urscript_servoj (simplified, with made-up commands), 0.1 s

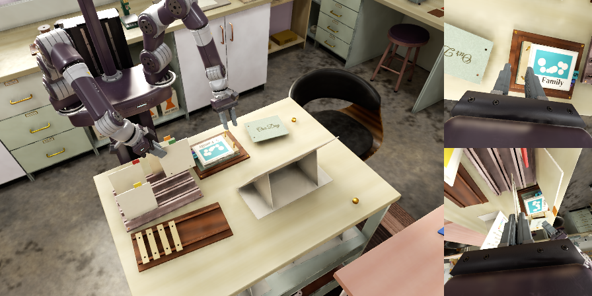R joints -17 35 3 93 -137 -48 80, 482 60 208, -1 53 -85, -100 4 3, 7. L joints 40 10 34 119 -71 -15 -143, 369 371 107, 43 3 -90, 6 -100 -1, 30. Torso joints 770. Base. Camera 1259 -17 1011, -64 25 -73, 41 91 -6
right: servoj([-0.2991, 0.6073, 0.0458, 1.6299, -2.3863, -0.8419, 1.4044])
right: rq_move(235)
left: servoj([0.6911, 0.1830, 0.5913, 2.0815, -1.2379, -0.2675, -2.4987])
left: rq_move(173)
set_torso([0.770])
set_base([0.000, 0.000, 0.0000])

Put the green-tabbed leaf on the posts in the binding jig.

right: servoj([-0.3171, 0.5811, 0.0668, 1.6723, -2.2273, -0.8541, 1.4328])
right: rq_move(255)
left: servoj([0.8124, 0.2142, 0.5392, 2.1147, -1.3524, -0.3016, -2.5007])
set_base([0.000, 0.000, 0.0004])
